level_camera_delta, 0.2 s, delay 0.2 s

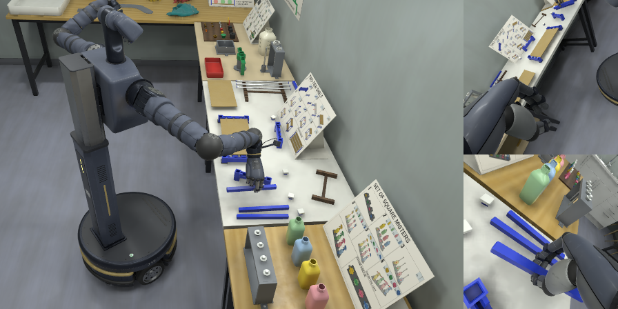R 194 1152 1194, 0 100 2, 15 2 -99, 10, tips 15 33 124, 23 58 126, 7 58 125, -10 42 57, -22 41 52. L -495 885 1991, 0 100 1, -90 0 43, 15, tips 15 -32 125, 24 -62 125, 6 -62 125, -10 -40 66, -21 -40 59. Base. Camera 1222, 5 63 77, 100 -8 0

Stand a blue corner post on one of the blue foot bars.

R499457496526489492490t503528489i497486494m499488494r500501499l500500500 L500500500500500500499t500500500i500500500m500501500r500501500l500500500 B500500500
